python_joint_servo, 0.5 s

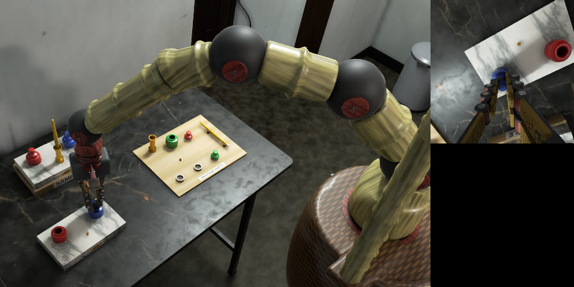R joints -41 48 24 64 0 44 59, 572 470 826, 0 0 -100, 32 95 0, 13. Torso joints 265. Base. Camera -182 818 1899, 49 -50 -71, -63 -77 11
arm.servo_j([-0.712, 0.838, 0.420, 1.109, 0.006, 0.769, 1.036])
arm.gripper.move(0.013)
torso.move(0.265)
base.move(0.000, 0.000, 0.000)

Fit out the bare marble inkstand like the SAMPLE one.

arm.servo_j([-0.713, 0.825, 0.426, 1.121, 0.006, 0.758, 1.036])
arm.gripper.move(0.006)
